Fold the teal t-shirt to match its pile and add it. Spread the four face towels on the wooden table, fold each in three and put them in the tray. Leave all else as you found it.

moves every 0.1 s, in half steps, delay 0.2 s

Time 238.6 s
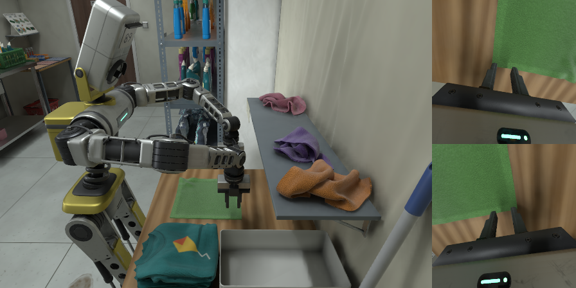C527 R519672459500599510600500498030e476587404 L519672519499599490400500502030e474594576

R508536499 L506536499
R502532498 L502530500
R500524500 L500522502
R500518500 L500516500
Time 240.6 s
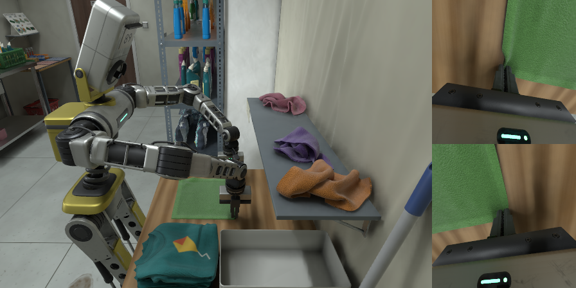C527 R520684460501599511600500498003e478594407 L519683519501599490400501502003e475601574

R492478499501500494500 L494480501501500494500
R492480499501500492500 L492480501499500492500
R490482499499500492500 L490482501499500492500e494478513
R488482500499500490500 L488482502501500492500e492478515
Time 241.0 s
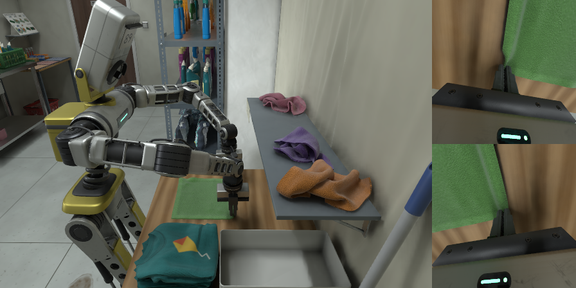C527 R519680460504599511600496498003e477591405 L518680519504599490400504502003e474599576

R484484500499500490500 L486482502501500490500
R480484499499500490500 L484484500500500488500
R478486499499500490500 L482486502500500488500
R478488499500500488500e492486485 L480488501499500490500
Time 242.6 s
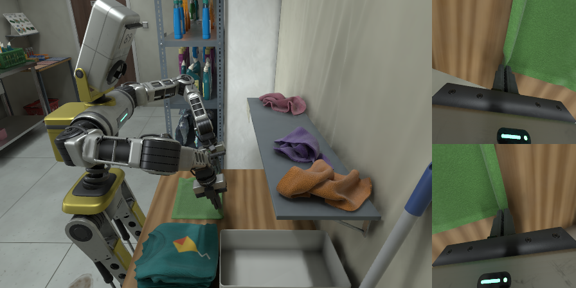C527 R505673460529595510596471498003e472583395 L506673519528595489404529502003e467593587

R470506500500500486500 L474506501500500486500
R472508500500500486500 L476508501500500486500
R474510501500500486500 L476510501500500486500
R476514499500500488500 L478512501500500488500
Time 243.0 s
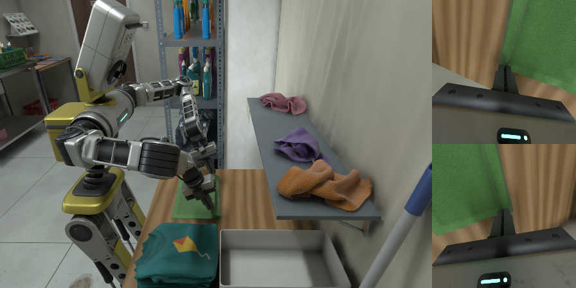C527 R499673460538592510592462498003e472585394 L500673519538592489408538502003e464595590

R480514499500500488500 L482516502500500488500
R484516500499500490500 L486518500500500488500e501514496
R488518500499500490500 L490518501501500490500e503514494
R492520499499500490500 L492518501501500492500
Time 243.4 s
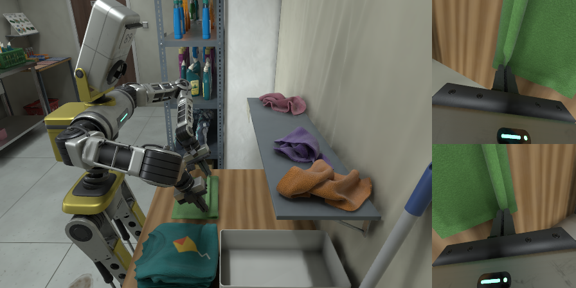C527 R493676460548587510588452498003e472590393 L495677520547587488412548502003e462599592

R494520499499500492500 L494518499499500494500
L498512500499500496500
hold
R500500500
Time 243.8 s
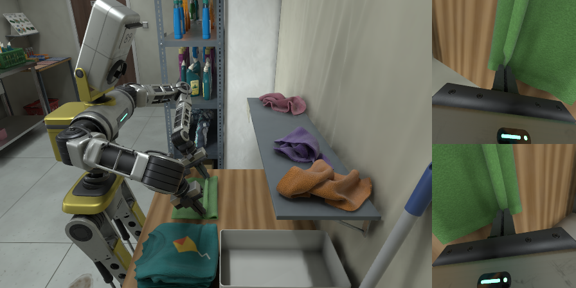C527 R492680460553585509585447499003e473595395 L494680519552585488415552502003e462603591

hold
R500502500500500500513 L500500502502500500513
L500502502
R500504500 L498504500
R496502499 L494502499
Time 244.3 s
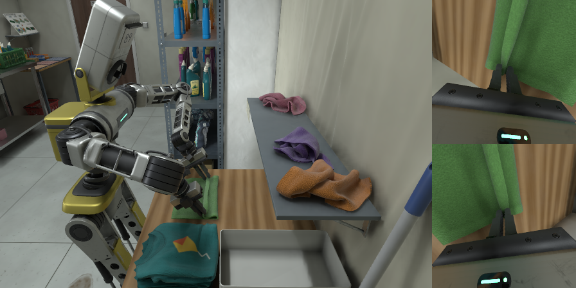C527 R492680460553584509585447499006e473596395 L494680520552585488415553502012e462603591

R490500501 L490500499
R482500500e502500502 L484500500
R476500501e503500506 L478498501
R474498501 L474498501
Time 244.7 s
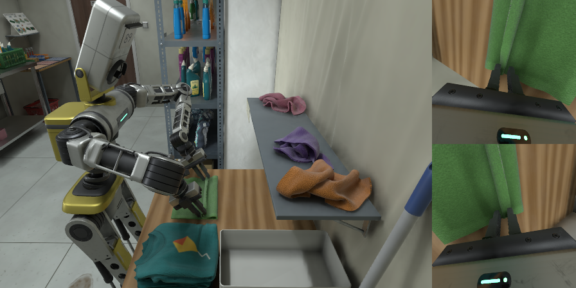C527 R490681460553584509585447499016e473596395 L492681519552585489415553502016e462604591

R476498501 L476498501
R482500500 L482500500
R488498500500500500503 L486498500
R490492501499502506503 L490492501499500504500
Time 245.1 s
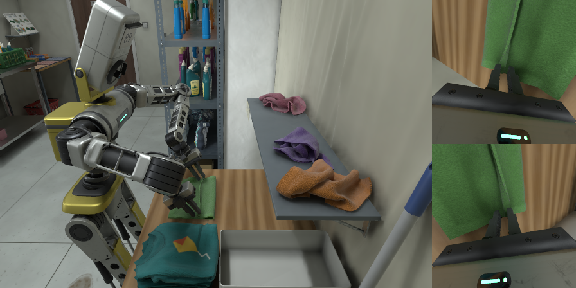C527 R485681460553584509585447499016e473597396 L487680520552585489415553502016e461605592

R492482501501500510504 L492482501499500510504
R494474499500500516500 L492474501500500516500
R490470499501500520506 L486470500501500520504
R486470500501500524500 L482470500501500524500
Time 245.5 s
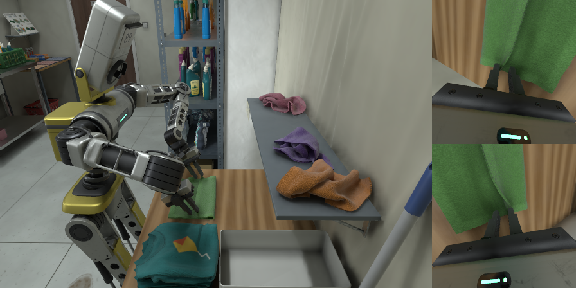C527 R483679460550586509587450498019e473595395 L485679520549586488413550502020e460604593

R482474502501500526508 L480474499501500526500
R480482501501500526500 L478482499501500526500e504470497
R478490501501500526500 L476490499501500526504
R476496501501500526500 L472494500501500526500
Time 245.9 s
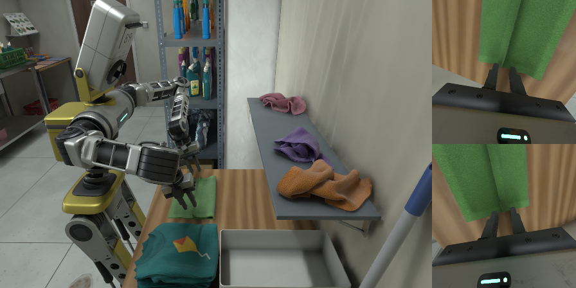C527 R479672460532594510595468498027e471587392 L481672520531594489405532502024e460597594

R473496503501500526503e498484502 L472496500501500526500
R471496502501500526500 L474498501501500526500
R473498503499500522500 L474498499499500522500
R478498501500500518500 L478498499500500518500
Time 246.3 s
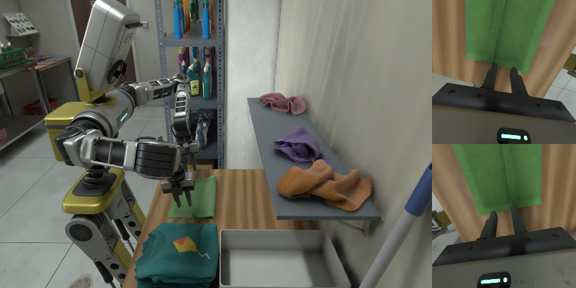C527 R474671461513599510599487498030e470583391 L475671520512599489401513502028e460593594

R482500502500500514500 L484500500500500514503
R490500501 L492500499
hold
hold
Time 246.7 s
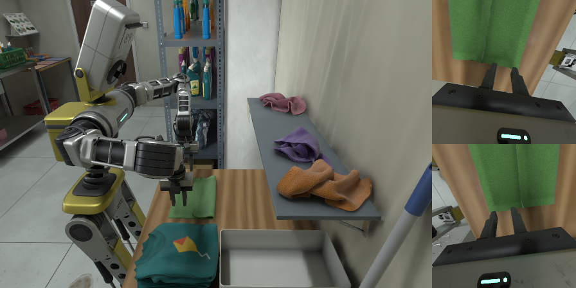C527 R469670461501599510600500498030e470583391 L471670520500599489400500503031e461592593

hold
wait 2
R492506501 L492506501504500501500
R484514502502500500500 L482514500506500501500
R476524501504500501500 L476524497508500499500
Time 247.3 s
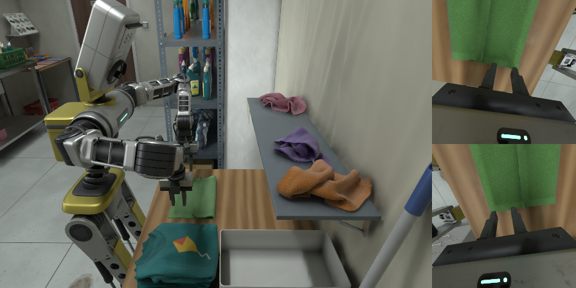C527 R469670461501599510600500498030e470583391 L471670520500599489400500503031e461593593

R474532501504500501500 L474534497510498499500
R480538501504500501500 L480538499512500500500e526518469
R490538503 L490538503510500501500e522514473
R496530501 L496532501
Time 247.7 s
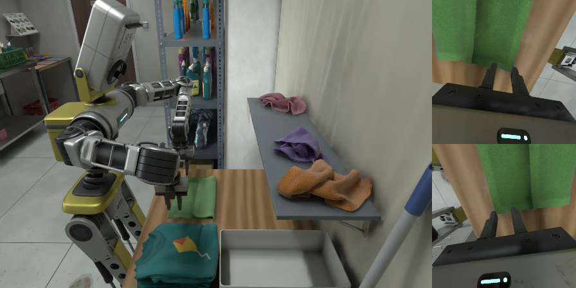C527 R464676461500599513600500498030e471587391 L465676519500600496400500502031e464595590

R500524500 L498526500502500500500
R500518500 L500518500
R500514500 L500514500
L500508500500500500497
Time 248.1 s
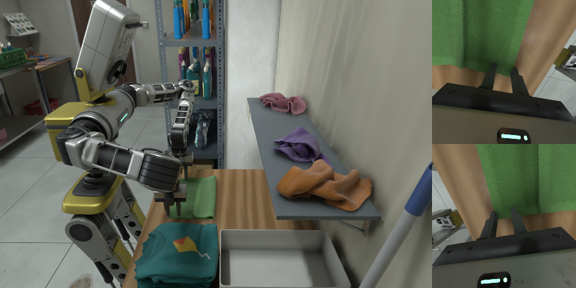C527 R463683462500599513600500498030e471592392 L464683519500600500400500502031e467599586

R500504500500500500494 L500504500500500500492
R502504500 L502504500
R504504501500500500495 L504504501500500500490
R506504499 L506504501
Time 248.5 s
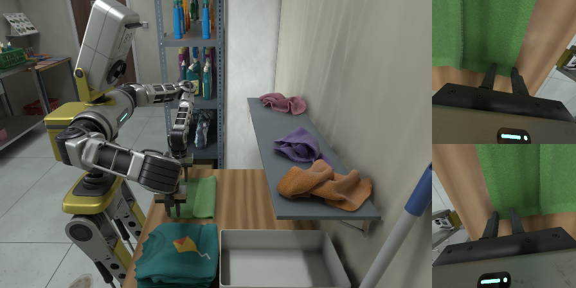C527 R463683462501599513600500498024e472593392 L464684519500600500400500502031e468599585

R506504499500500500495 L506504501500500500492
R508504499 L508504501
R508504499500500500493 L508504501500500500493
R510504499500500500493 L512504500500500500493
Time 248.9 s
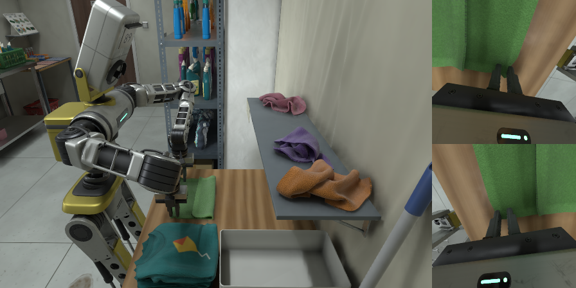C527 R464683462501599513600499498014e472593392 L465684519500600500400500502014e468599585

R510504499 L512504500
hold
L506504501
hold
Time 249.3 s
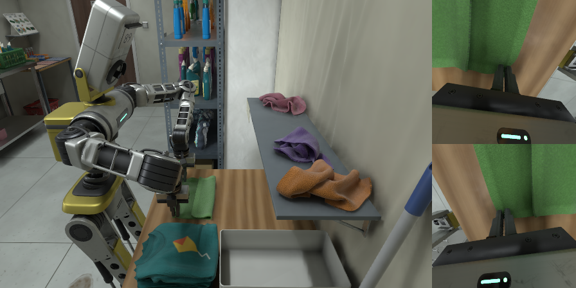C527 R466683462501599514600500498005e472593392 L467684519500600500400500502005e468599585

hold
hold
R506492499499500504500 L504492501500500502500
R508480499501500506500e498476500 L508480501499500506500
R510474499501500508495 L510474501499500508495
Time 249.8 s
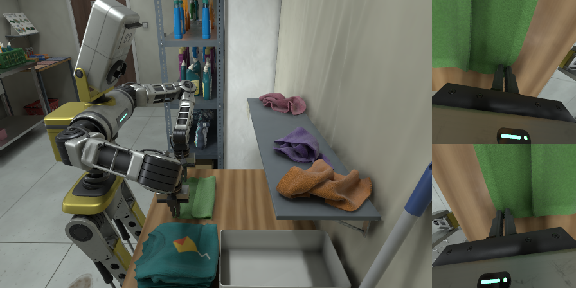C527 R466683462501599514600500498005e472593392 L467684519500600500400500502005e468599585

R510474499499500508500 L512474502501500508500
R516476498499500510500 L518476500501500510500
R522478499500500512500 L522478499500500512500
R524480499500502512500 L524480499500500512500
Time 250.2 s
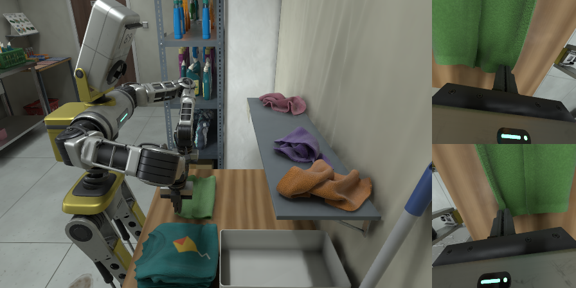C527 R468678462494599514600506498003e471588392 L469678519494600500400494502002e468596586

R527482497500500512500 L526480499500500512500
R531484498500500514500 L530482500500500514500
R533486498500500514500 L532486500500500514500
R532488500500500514500 L534490500500500514500
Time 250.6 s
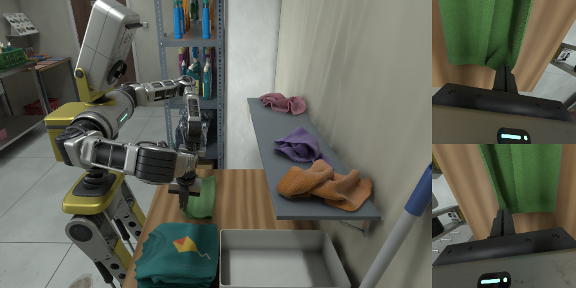C527 R474673461485598514599515498003e470586391 L475674519484599500401484502002e468594585

R532490500500500514500 L534492500500500514500
R534494498500500516500 L534496500502500514500
R534498498500500516500 L534498498502500514500e518500474
R534502498500500514500 L534500498500500514500
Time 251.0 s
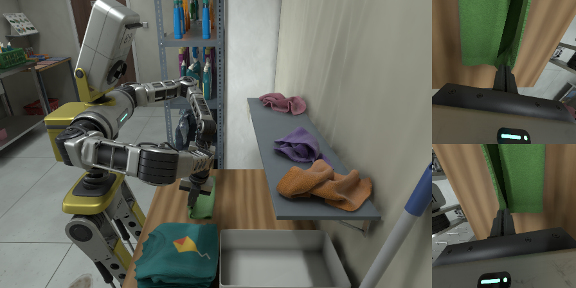C527 R481671461475596515597526498003e471587392 L482671519474596500404474502002e470593582

R532506500498500512500 L534504500500500514500
R530508500498500514500 L530508500500500514500
R529510498500500514500 L528510500500500512500
R527512497500500512500 L526512501501500510500
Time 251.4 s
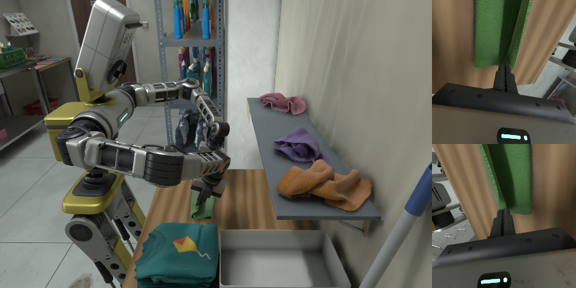C527 R488671461464592514593536498003e473591396 L490672519463593500407463502002e474595577

R522516499501500510500 L522516501501500510500
R516518500499500510500 L518518500501500510500
R514520498499500508500 L514520500501500510500
R510522499501500508500 L510522499501500508500
